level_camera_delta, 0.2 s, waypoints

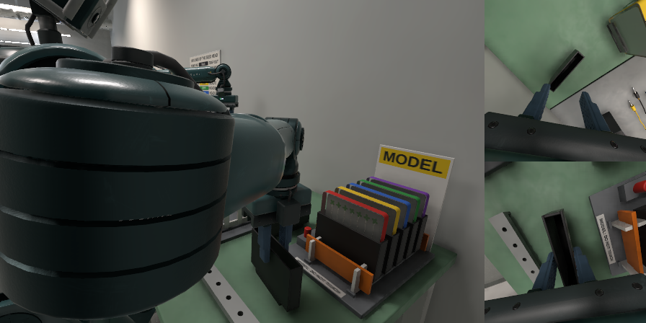R 61 280 380, 0 100 0, 91 0 41, 28. L -75 144 1040, 0 100 0, -96 0 28, 50. Base. Camera 358, 0 28 96, 100 -1 0

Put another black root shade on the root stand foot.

R500500500500500500472 B500500500
